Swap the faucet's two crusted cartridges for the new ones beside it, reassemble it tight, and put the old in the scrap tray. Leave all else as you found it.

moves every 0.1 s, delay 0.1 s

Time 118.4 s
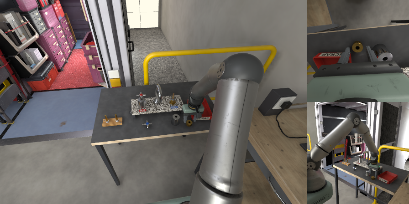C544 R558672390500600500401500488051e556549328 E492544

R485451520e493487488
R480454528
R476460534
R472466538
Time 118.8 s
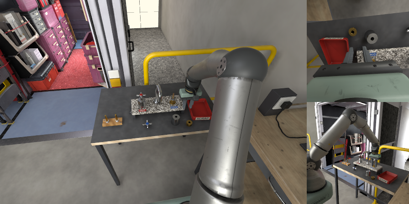C544 R551651400500600500401500488029e553543323 E492544

R471473541
R472480541
R476494533
R482510524
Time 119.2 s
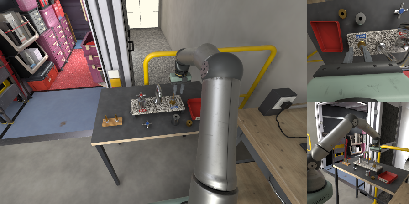C544 R538640418500600500401500488029e546550331 E492544

R490525514
R497534506
R500531501
R500522500
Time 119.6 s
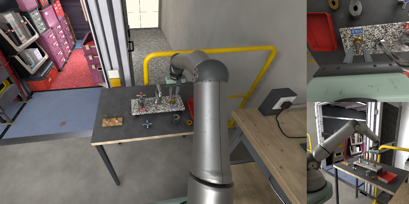C544 R535651423500600500401500488029e543558339 E492544

R500512500
hold
hold
hold
R500500500500500500472
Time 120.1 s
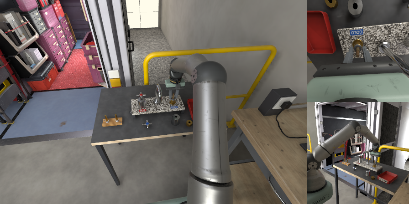C544 R535656423500600500401500488029e543561340 E492544

hold
hold
hold
R500493500
